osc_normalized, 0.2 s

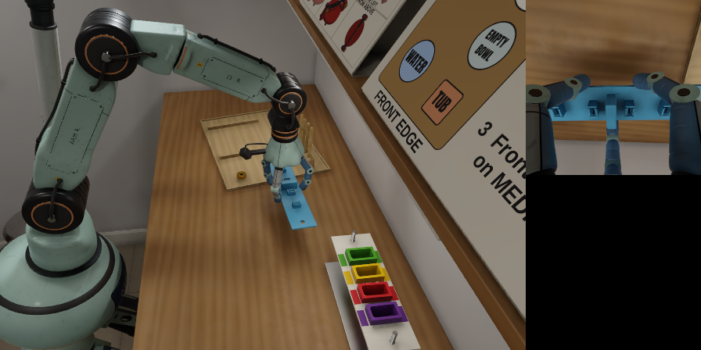R 466 35 111, 1 1 -100, 43 90 1, 67, tips 0 -40 146, 33 16 146, -43 24 147. Base. Camera 319 -726 756, 10 78 -62, 99 -13 0

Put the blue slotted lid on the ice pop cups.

[0.031, -0.346, 0.037, -0.001, -0.012, -0.039, 0.26, 0.000, 0.000, 0.000, 0.000, 0.006, 0.000, 0.000, 0.000, 0.000, 0.000, 0.000, 0.000]
